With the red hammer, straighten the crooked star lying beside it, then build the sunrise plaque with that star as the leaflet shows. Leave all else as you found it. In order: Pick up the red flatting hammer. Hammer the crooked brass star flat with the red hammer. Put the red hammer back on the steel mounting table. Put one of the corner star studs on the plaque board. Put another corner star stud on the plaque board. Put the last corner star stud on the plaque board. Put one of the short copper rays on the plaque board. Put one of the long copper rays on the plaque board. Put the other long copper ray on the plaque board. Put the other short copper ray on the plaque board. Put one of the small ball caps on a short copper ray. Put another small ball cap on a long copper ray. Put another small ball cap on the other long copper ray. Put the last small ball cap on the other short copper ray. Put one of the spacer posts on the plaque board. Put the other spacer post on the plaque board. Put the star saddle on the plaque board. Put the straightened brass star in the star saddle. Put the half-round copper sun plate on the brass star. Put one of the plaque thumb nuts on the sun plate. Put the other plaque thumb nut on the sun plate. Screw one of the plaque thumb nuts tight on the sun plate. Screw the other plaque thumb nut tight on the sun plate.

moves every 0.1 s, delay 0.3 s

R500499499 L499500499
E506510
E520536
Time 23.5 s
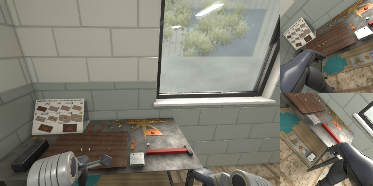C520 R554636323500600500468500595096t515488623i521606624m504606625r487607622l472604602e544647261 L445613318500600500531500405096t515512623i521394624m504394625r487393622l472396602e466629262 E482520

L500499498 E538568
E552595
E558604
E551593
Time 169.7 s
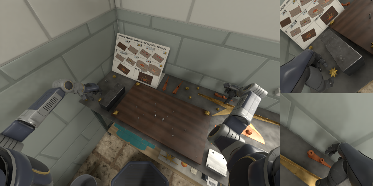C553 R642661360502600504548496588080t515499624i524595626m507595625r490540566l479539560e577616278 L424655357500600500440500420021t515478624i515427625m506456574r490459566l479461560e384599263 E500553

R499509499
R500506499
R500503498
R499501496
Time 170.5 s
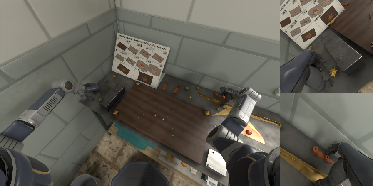C553 R641666359502600504548496588080t515499624i524595626m507595625r490540566l479539560e576618277 L424655357500600500440500420021t515478624i515427625m506456574r490459566l479461560e384599263 E500553

R497499494
R498499496
R499498498
R500493500
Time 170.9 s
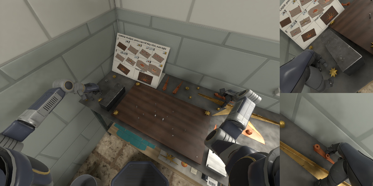C553 R639667357502600504548496588080t515499624i524595626m507595625r490540566l479539560e574620275 L424655357500600500440500420021t515478624i515427625m506456574r490459566l479461560e384599263 E500553

R501488501t500504500i500497500m500496500
R501485500t500512500i500489500m500488500
R499486498t500512500i500489500m500488500
R500489500t500511500i500489500m500488500
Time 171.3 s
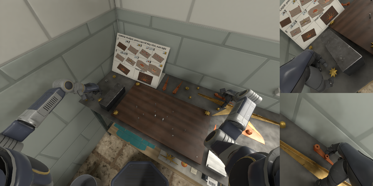C553 R639664357502600504548496588079t515500624i524594626m507594625r490540566l479539560e574620275 L424655357500600500440500420021t515478624i515427625m506456574r490459566l479461560e384599263 E500553

R502492504t500510500i500489500m500488500
R504495506t500510500i500488500m500488500
R504498506t500509500i500489500m500495500
R504499506t500504500i500494500m500495500
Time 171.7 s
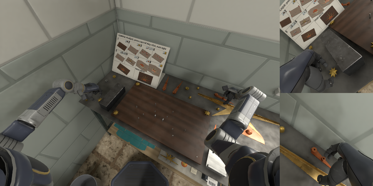C553 R640659357502600504548496588049t515514625i524579626m507578625r490540566l479539560e575619276 L424655357500600500440500420021t515478624i515427625m506456574r490459566l479461560e384599263 E500553

R503499506t500503500
R503499505t500500499i500498500m500499500
R503500505t500507499i500496499m500497499r500500499l500500499
R504499506t500502500i500499500m500499500r500501500l501500500
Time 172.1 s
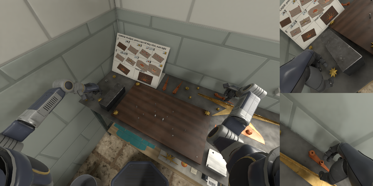C553 R641659360502600504548496588032t515522625i524569626m507570625r490540566l479539560e577616278 L424655357500600500440500420021t515478624i515427625m506456574r490459566l479461560e384599263 E500553

R504499505t500507499i500497499m500496499r500501499l500500499
R502499502t500499500i500502500m500501500r500500501l500500501
R500499500
Rm500502501
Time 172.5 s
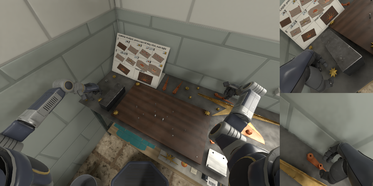C553 R643659363502600504548496588026t515526624i524567625m507568625r490541565l479539559e579614281 L424655357500600500440500420021t515478624i515427625m506456574r490459566l479461560e384599263 E500553

hold
R500499499500501500500 L500500499500499500500
R500500500500505500500 L500504501501494500500
R500502500500509500500 L501508503501488499500
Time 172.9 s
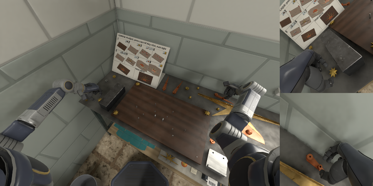C553 R643659363502600504548496588028t515525624i524568625m507569625r490540566l478539560e579614281 L424655357500600500440500420021t515478624i515427625m506456574r490459566l479461560e384599263 E500553

R500507499500513499500 L502513504500484499500
R500511499500514499500t500502501i500498501m500497500 L503518505500482500500
R500514500499509500500t500504500i500498500m500497499r500500499l500500499 L502520503501488500500e507509502
R499515499t500502500i500497500m500496500r499500500 L501519501501495500500t500497500i500503500
